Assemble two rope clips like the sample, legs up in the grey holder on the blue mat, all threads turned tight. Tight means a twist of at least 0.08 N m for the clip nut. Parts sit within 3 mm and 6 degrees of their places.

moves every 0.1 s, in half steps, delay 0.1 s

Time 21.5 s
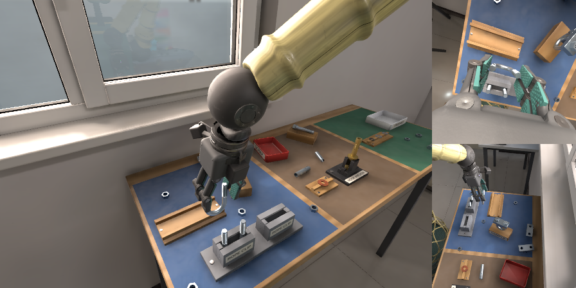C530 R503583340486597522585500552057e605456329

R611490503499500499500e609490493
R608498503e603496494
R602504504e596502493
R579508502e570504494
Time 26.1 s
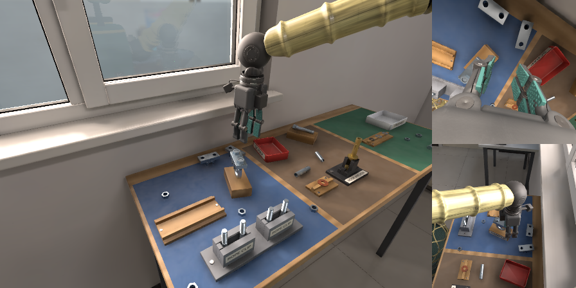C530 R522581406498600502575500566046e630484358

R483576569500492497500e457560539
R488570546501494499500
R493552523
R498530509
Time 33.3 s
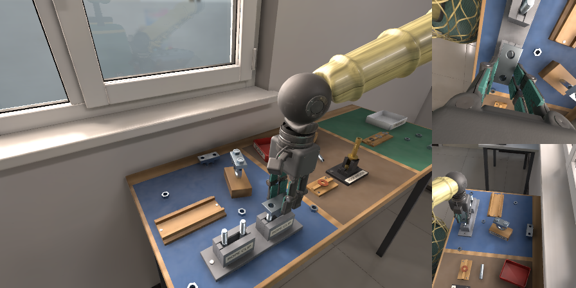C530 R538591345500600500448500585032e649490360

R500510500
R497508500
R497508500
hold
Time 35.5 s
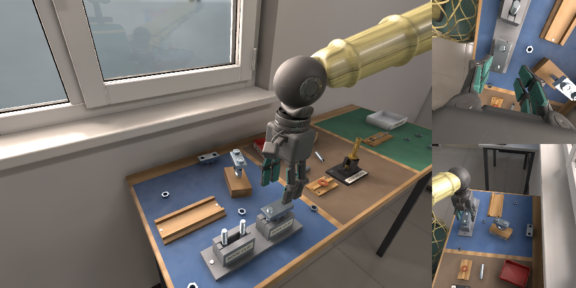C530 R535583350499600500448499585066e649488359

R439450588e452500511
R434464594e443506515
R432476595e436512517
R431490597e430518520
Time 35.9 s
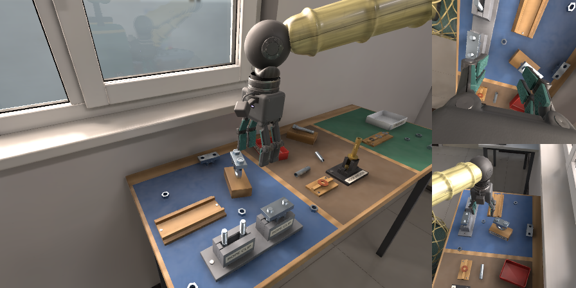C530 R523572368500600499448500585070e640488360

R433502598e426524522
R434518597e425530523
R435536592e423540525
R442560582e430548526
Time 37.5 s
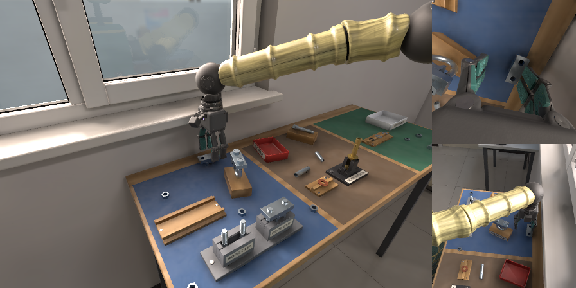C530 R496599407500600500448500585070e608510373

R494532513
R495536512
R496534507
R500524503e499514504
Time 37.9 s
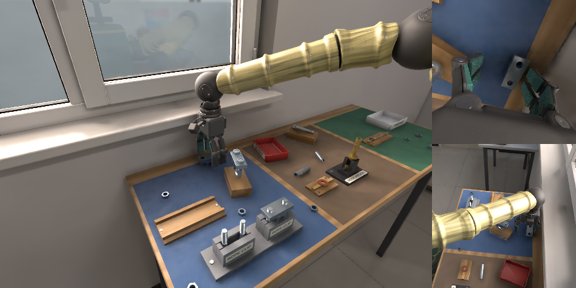C530 R495606409500600500448500585086e605514374

R500512500e502512504
R500504500
hold
R500500500500500500460
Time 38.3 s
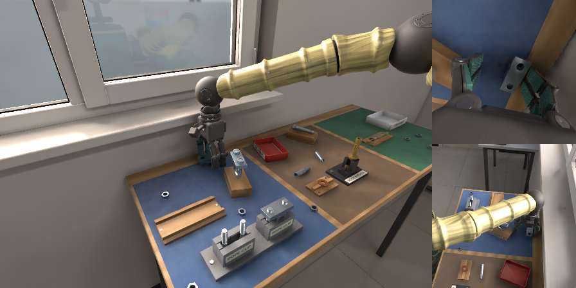C530 R495608410500600500448500585086e605516375

R500500500500500500460
R500500500500500500460
R500500497500500500460
R500500497500500500475
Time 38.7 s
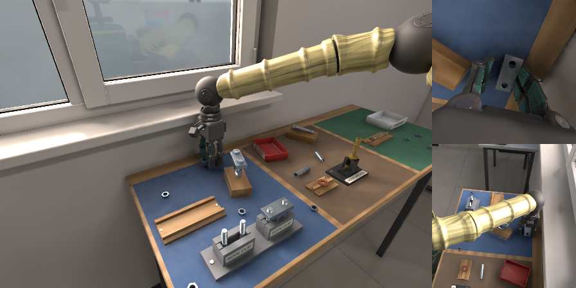C530 R495608410500600500448500585037e605516375

hold
hold
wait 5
R501498499
hold
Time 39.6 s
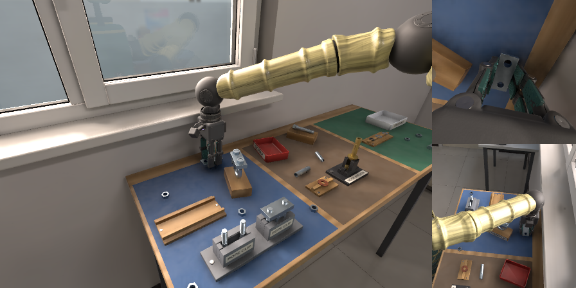C530 R495609410500600500448500585032e605516375

R500496500
hold
hold
R500486497
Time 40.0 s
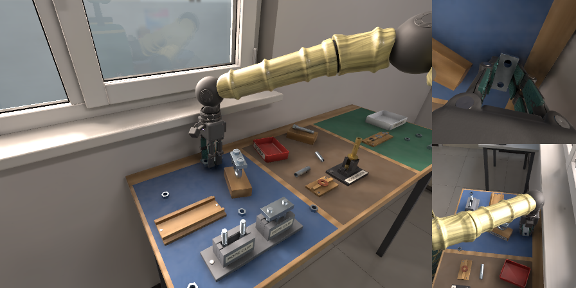C530 R495608410500600500448500585032e605516375

R500468494
R502440486
R504418471e516458485
R506410452e525450482
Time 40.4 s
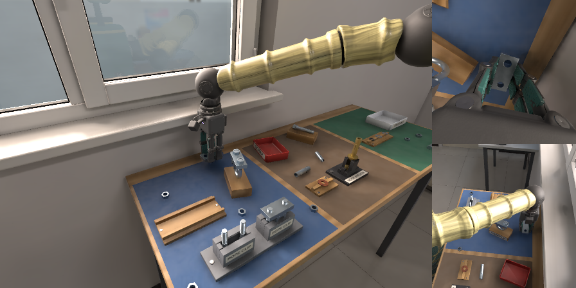C530 R495600408500600500448500585032e606512374

R508418432e524448479
R510432415e524448476
R512448403e524452476
R513462396e522456476
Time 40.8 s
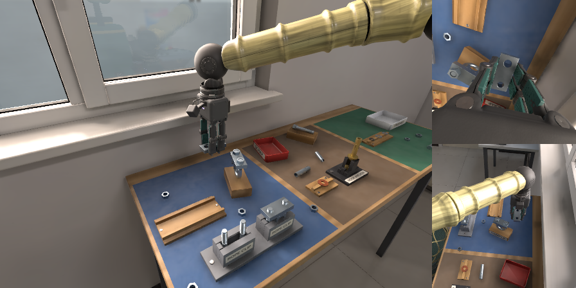C530 R497584392499600501448499585032e612501369

R512472392e517460478
R513482388499500499500e513464480
R514488389e510466480
R514494389e505468480
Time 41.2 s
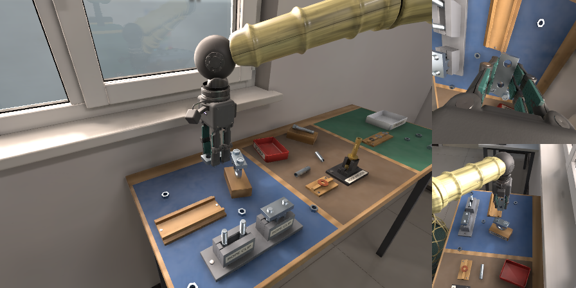C530 R500579369500600501448499585032e616492364

R513500388e499470480
R513506388e495472479
R513512388e489474479
R513516393e485476481
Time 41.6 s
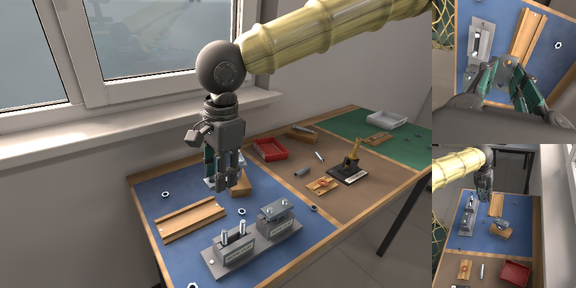C530 R503579346500600501448499585032e617485359

R512520400e479480484
R509520425e480488490
R506516452e484494494
R503510476e491500498
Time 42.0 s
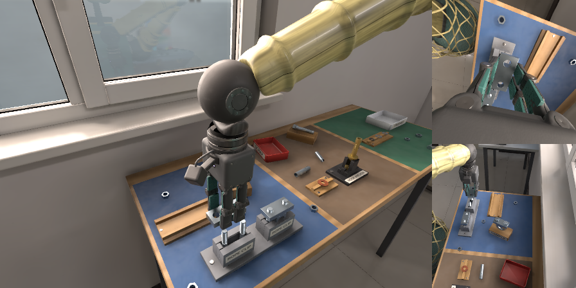C530 R505583327500600501448499585032e613480356

hold
hold
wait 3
R501500501
hold
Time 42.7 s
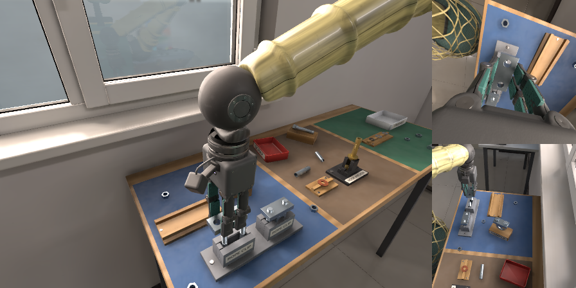C530 R505584325500600500448500585032e612480355

R504502501
R507502504
R509502505
R509502505
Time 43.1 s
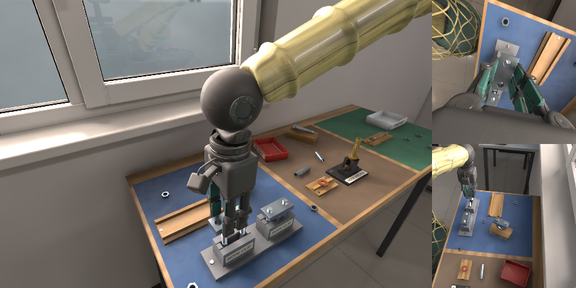C530 R506585326500600500448500585032e613480356

R509504505
R507504504
R507504504
R504504504
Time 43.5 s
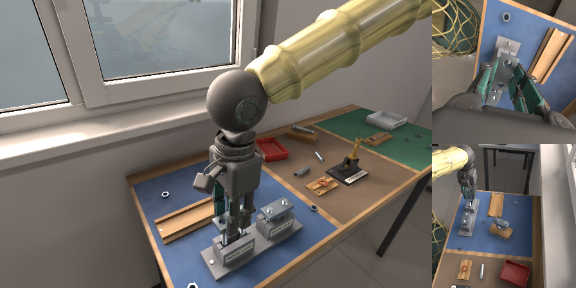C530 R508586327500600500448500585032e615481356

R501506501
R500508500
R500510500
R500510500
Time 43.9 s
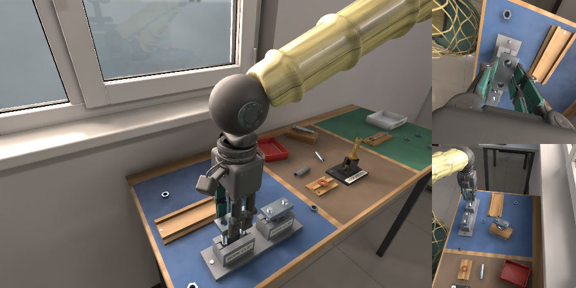C530 R508588328500600500448500585032e615481356

R500510500
R500508500
R501508499e497508506
R501510499
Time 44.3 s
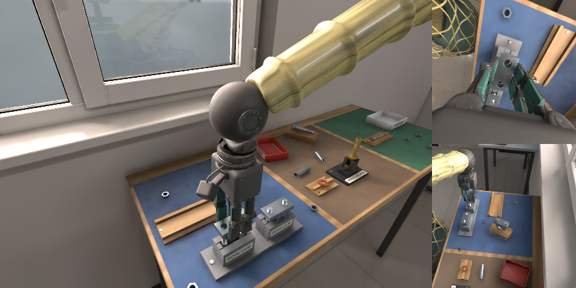C530 R508590328500600500448500585032e614482357

R500510500
R499510499
R500510497
R501510499
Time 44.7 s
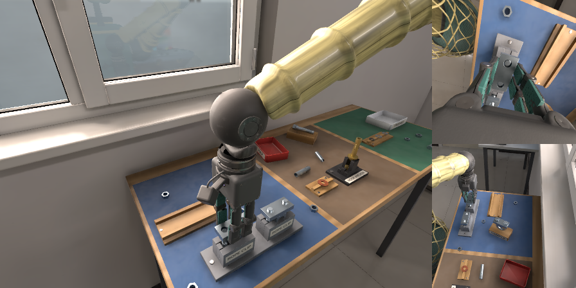C530 R508593328500600500448500585032e613483358

R501508499
R501506499
R500504497
R501502499
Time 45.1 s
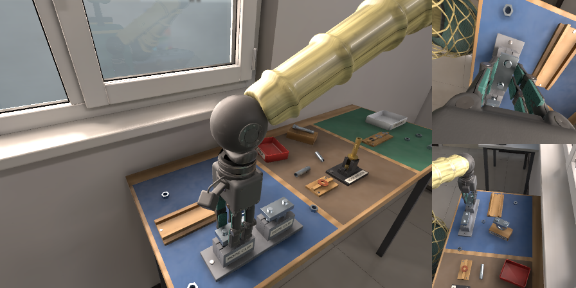C530 R509595328500600500448500585032e612484358

R500500500
hold
hold
hold
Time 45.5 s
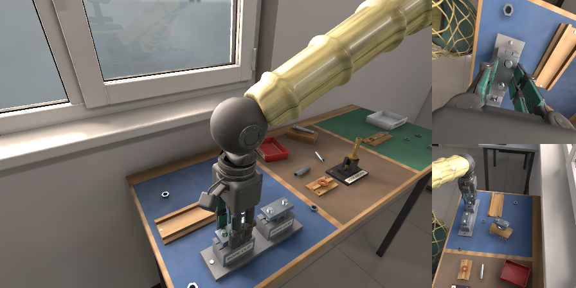C530 R509596327500600500448500585032e612484358

R501500499500500500514
hold
R500500500
hold
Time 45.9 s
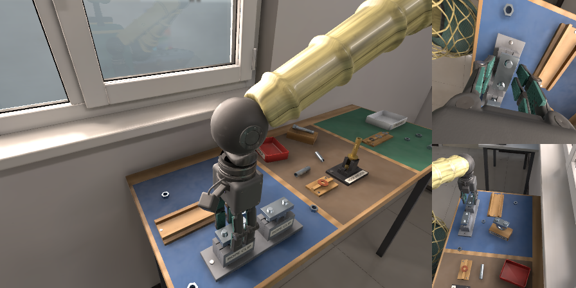C530 R509596327500600500448500585046e612484358

hold
hold
R500496500
R500488500
R496470496500494500500e508496497
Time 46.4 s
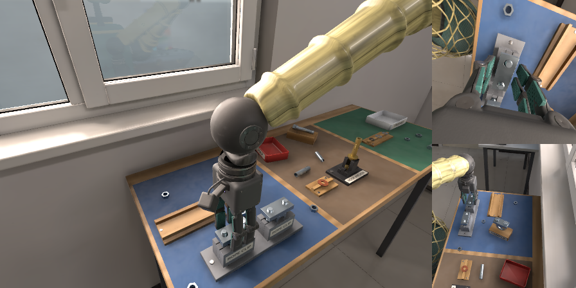C530 R509595327500600500448500585046e612484358

R491450489500480500500e508496497
R476444476500458500486e493500499
R454452458500434500500e463512505
R438482444500416500500e433530512
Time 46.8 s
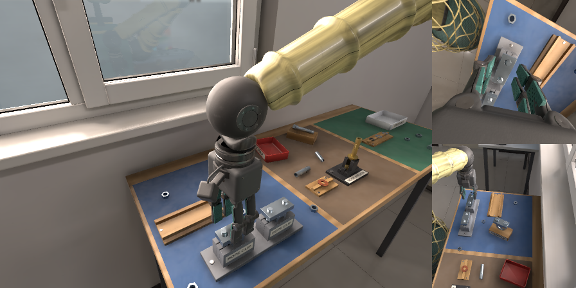C530 R507586325499600500435500576046e613483358

R430520434500404500500e410548518
R436554439500404500500e403564523
R448576450499410501500e413572524
R466574466499428501500e437566521
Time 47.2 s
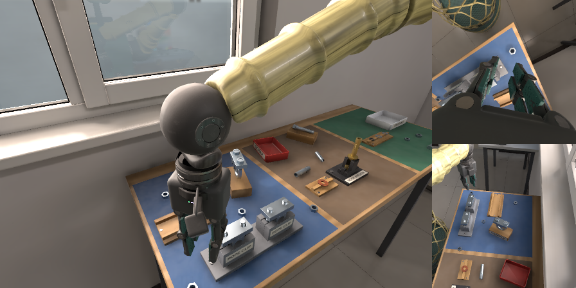C530 R493589312500600501402500520032e596492361

R484558482499454501500
R494534492499478501500
hold
R500502500500498500500
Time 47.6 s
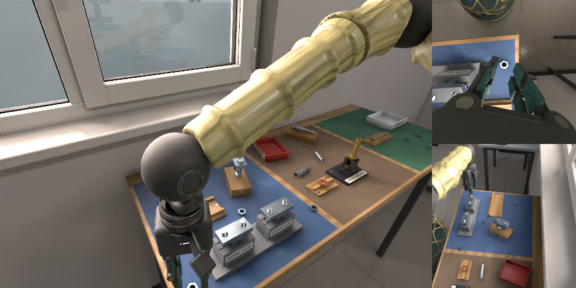C530 R488601308500600500402500482032e586502364

R500500500
hold
hold
R500506500
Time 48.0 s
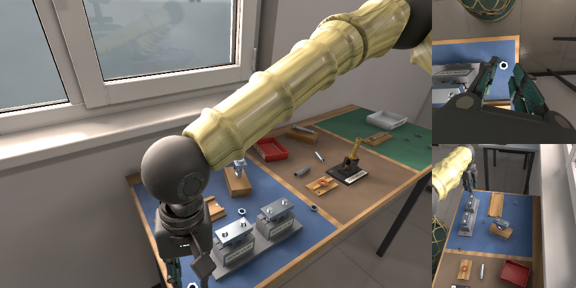C530 R488602308500600500402500481032e586502364

R501514499
R501524499
R501532499
R500536497e486520506
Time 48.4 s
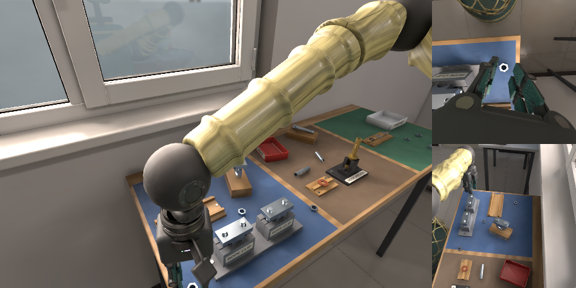C530 R488605308500600500402500481032e585503364

R500532497e490520508
R500522500
R500512500
hold
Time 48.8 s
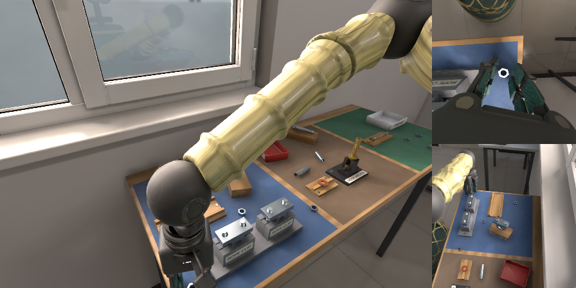C530 R488611307500600500402500481032e583507365

hold
R501500501500500500478
hold
R500500500
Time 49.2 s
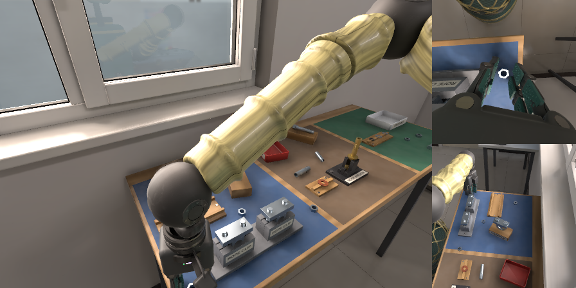C530 R488612307500600500402500481024e582507366

hold
hold
R500500500500500500494
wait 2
R500486500500492500500
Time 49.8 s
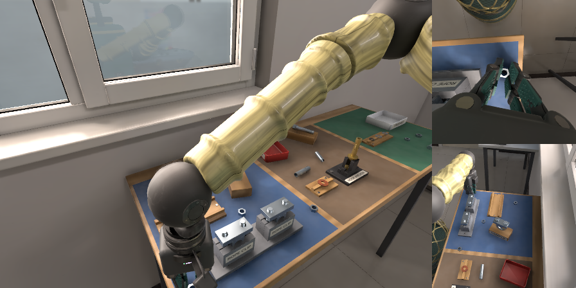C530 R488612307500600500402500481015e583507366

R501466501500480500500
R507436507500452500500e533492508
R518414513500422500500e550498516
R531414525500408500500e565506521
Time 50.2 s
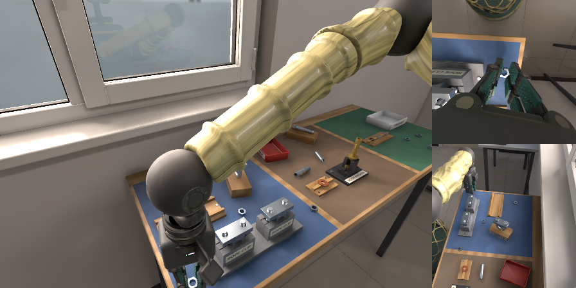C530 R489604308500600500407500464015e586505366

R540422533499404501500e572516525
R549438542499402499500e576526529
R558460550499404499500e582530529
R558478550500416500500e578534525
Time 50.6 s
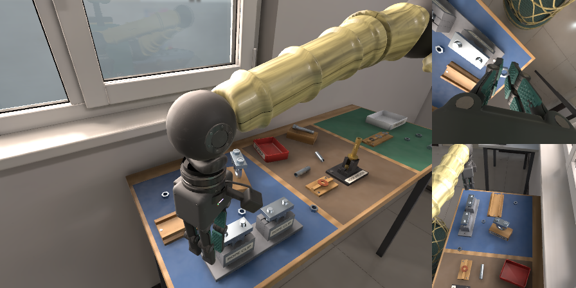C530 R497588315499600500452500412015e602508371

R546494539500440500500e563530520
R529506524501464499500e536522511
R512506511501484499500
hold
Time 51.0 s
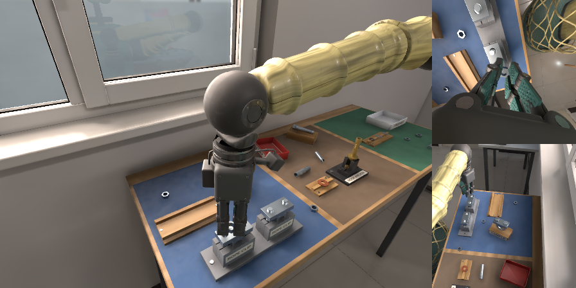C530 R507586323499600500497500400015e615515375

hold
hold
hold
R493500502500492500500
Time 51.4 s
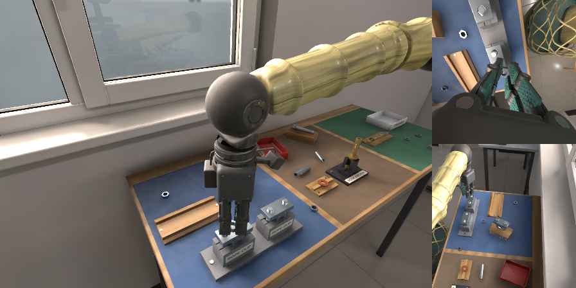C530 R508586324500600500499500400015e615515375

R489504503500486500500
R485508505500480500500
R482512505500478500500
R486514504500482500500
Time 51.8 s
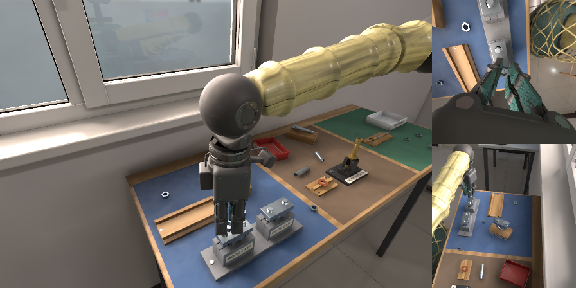C530 R505587325500600500510500401015e614516376

R490516502500490500500
R496510502
R500506500500506500500e502508504
R500502500501542501500e501494499
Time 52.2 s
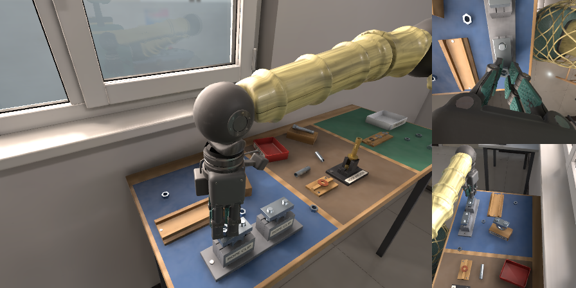C530 R503589325500600500516500401015e611518376

R500502500500584500500
R499502501500604500500e502462486
R500502500501606499500
R500500500500580500500e501470487
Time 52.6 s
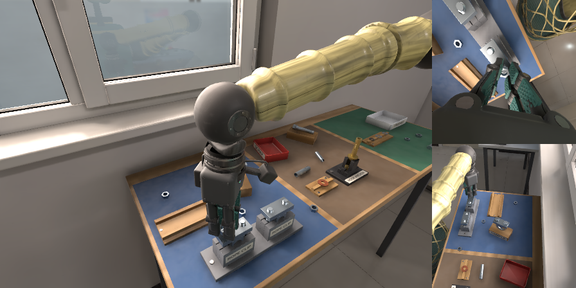C530 R503590325500600500458500409015e611513375

R500496500500538500500
hold
hold
R497496500501508501500
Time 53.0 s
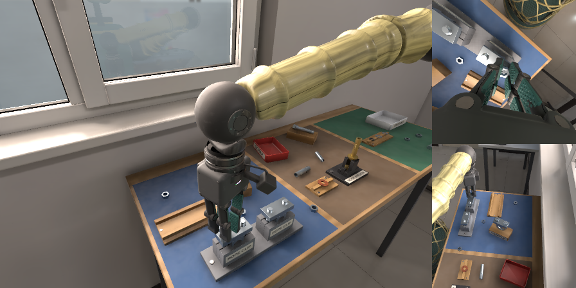C530 R504589325500600499436499423015e612509373

R499500501501544499500e500480492
R500502500501584499500e498468485
R500502500501604499500
R500502500500608500500e497452476
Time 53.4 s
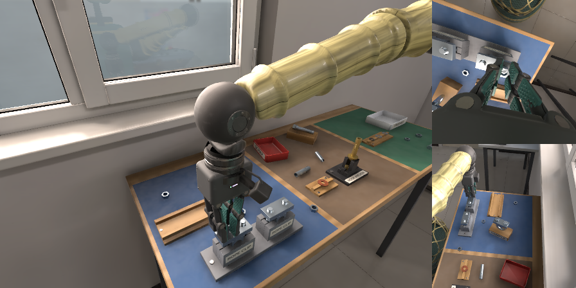C530 R504590325500600500410500456015e611506371

R500500500501608501500e496456475
R500500500503610500500
R500500500501610499500e493448466
R500502500500612500500
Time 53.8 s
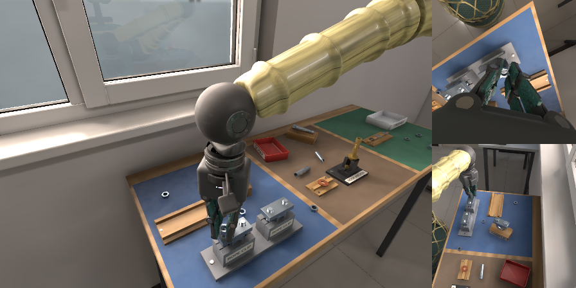C530 R504590325500600500406500535015e611495366

R500502500500612500500e493446464
R501500501501612499500
R500500500501612499500e485440454
R500502500501616499500
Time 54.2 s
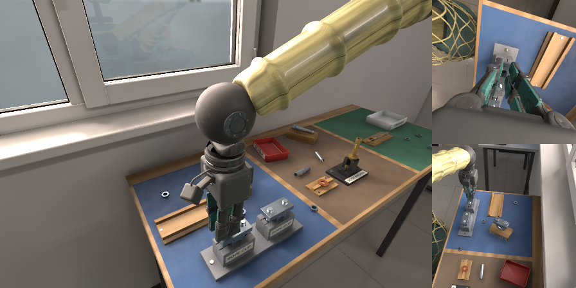C530 R504590325500600500462500592015e609483357

R500500500500616500500e482438443
R500500500501616499500e480440439
R501502501501618499500
R500502500503618500500e471436422
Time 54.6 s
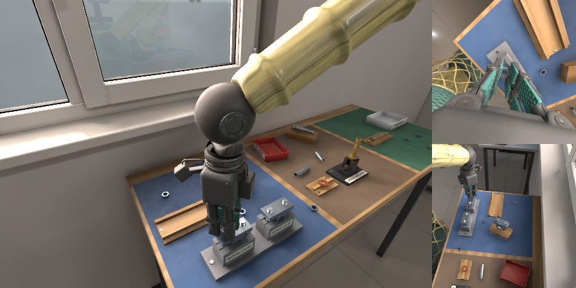C530 R504590325500600500545500589015e605470345

R500502500503618500500
R501500501500618500500e463442413
R501500501500618500500e462448411
R500502500501618499500
